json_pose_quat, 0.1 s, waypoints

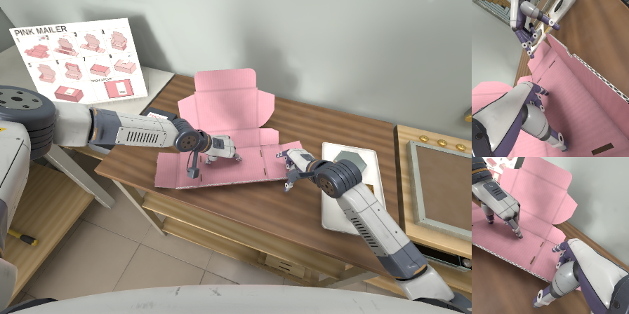R 496 -150 52, 11 29 -95, 98 13 16, 72, tips 15 -12 123, 15 105 124, 7 44 74, -10 41 66, -22 39 60. L 567 41 13, 27 2 -96, -12 99 -1, 72, tips 15 13 123, 15 -104 124, 6 -44 74, -10 -40 66, -22 -39 59. Base. Head 0 55. Camera 119 0 657, 58 0 -81, 0 -100 0
{"right": {"position": [0.496, -0.150, 0.052], "rotation": [0.053, -0.643, -0.749, -0.151], "gripper": 0.072, "thumb": [0.015, -0.012, 0.123], "index": [0.015, 0.105, 0.124], "middle": [0.007, 0.044, 0.074], "ring": [-0.010, 0.041, 0.066], "little": [-0.022, 0.039, 0.060]}, "left": {"position": [0.567, 0.041, 0.013], "rotation": [0.137, -0.058, 0.989, 0.003], "gripper": 0.072, "thumb": [0.015, 0.013, 0.123], "index": [0.015, -0.104, 0.124], "middle": [0.006, -0.044, 0.074], "ring": [-0.010, -0.040, 0.066], "little": [-0.022, -0.039, 0.059]}, "base": [0.000, 0.000, 0.000], "head": [-0.001, 0.951]}

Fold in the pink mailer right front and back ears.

{"right": {"position": [0.504, -0.158, 0.052], "rotation": [0.066, -0.643, -0.746, -0.158], "gripper": 0.073, "thumb": [0.015, -0.013, 0.122], "little": [-0.021, 0.040, 0.058]}, "left": {"position": [0.564, 0.044, -0.002], "rotation": [0.130, -0.059, 0.990, 0.004], "gripper": 0.057, "thumb": [0.023, -0.002, 0.127], "index": [0.019, -0.091, 0.127], "middle": [0.007, -0.044, 0.074], "little": [-0.021, -0.039, 0.060]}, "base": [0.000, 0.000, -0.001], "head": [-0.007, 0.950]}
